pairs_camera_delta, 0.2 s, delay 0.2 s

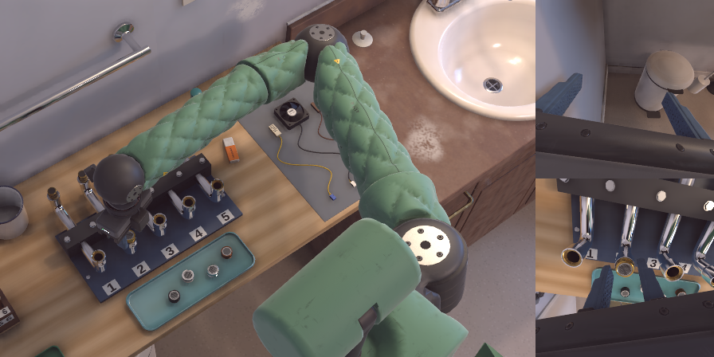R -270 108 1689, -5 52 86, 51 -72 47, 34. L -430 591 1709, -48 -35 80, 87 -35 36, 110. Camera 2453, 5 -51 -86

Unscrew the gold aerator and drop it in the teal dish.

R: position x=+0 y=+0 z=+0 rotation rx=-2.5 ry=+24.3 rz=+40.2 | L: position x=+0 y=+0 z=+0
